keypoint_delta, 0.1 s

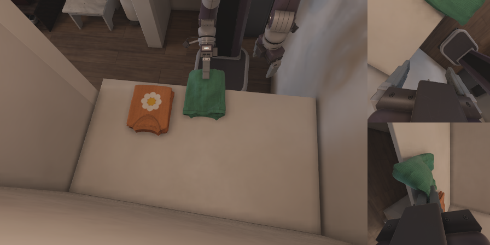R 16 837 509, -5 51 -86, -2 -86 -51, 10. L 236 767 508, 0 100 0, -37 0 93, 94. Base. Camera 916, -9 94 34, 100 9 0

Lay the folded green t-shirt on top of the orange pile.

R494473492509510509510520510 L500500500 B500500500
